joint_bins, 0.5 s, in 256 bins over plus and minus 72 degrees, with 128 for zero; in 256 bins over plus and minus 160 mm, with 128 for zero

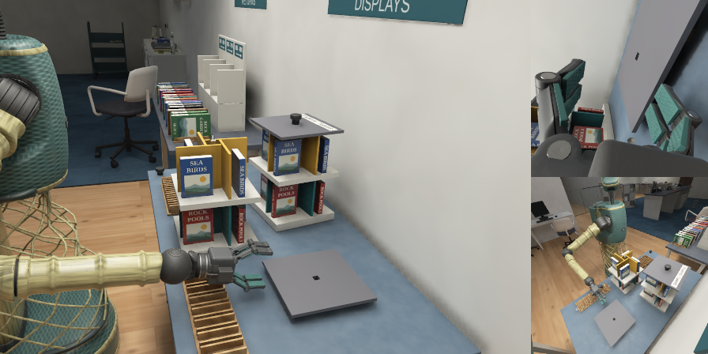R joints 141 118 27 104 -23 6 -1, 646 -749 94, 98 -10 -16, -16 2 -99, 88. Torso joints 604. Base. Camera 275 -1562 725, 38 84 -39, 92 -40 4

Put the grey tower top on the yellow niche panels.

148 128 110 116 126 125 127 201 128 128 128 128
